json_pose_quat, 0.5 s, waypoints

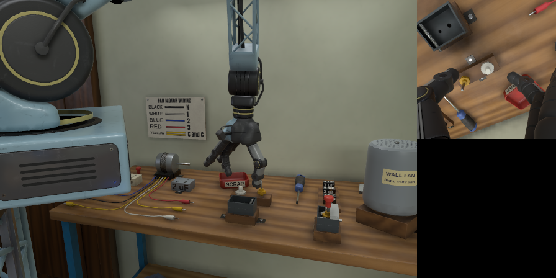R 500 332 92, -3 6 -100, -42 91 7, 89, tips 0 -63 176, 30 121 160, 0 49 178, -30 122 160. Base. Camera 170 -516 403, 26 94 -21, 96 -27 -3
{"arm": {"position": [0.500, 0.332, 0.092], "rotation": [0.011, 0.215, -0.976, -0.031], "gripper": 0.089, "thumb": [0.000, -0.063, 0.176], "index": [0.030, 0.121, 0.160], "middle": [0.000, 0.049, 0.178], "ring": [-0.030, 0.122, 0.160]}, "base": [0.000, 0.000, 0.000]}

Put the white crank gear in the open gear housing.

{"arm": {"position": [0.500, 0.333, 0.085], "rotation": [0.009, 0.215, -0.976, -0.031], "gripper": 0.052, "thumb": [0.000, -0.046, 0.176], "index": [0.030, 0.125, 0.157], "middle": [0.000, 0.027, 0.178], "ring": [-0.030, 0.125, 0.157]}}
